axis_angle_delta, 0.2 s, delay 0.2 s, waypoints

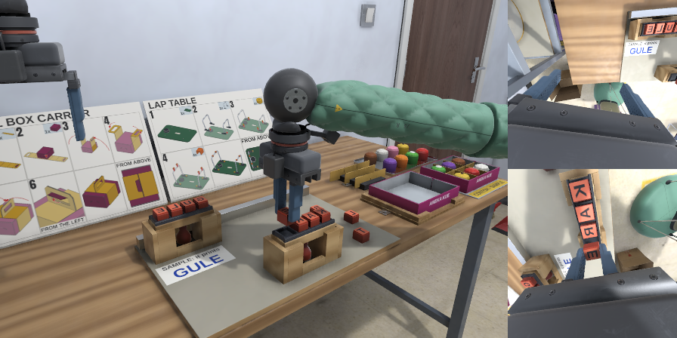R 671 74 922, 0 0 -100, -94 -33 0, 27. L 681 456 1096, 0 0 -100, 0 -100 0, 110. Camera 122 310 1227, 89 -28 -35, -30 -95 -1

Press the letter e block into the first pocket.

right position: 0.0 0.0 -0.2; rotation: -0.02 0.05 -1.00 1.8; gripper: 0.0
left position: 0.0 0.0 0.0; rotation: 0.72 -0.69 0.04 0.1
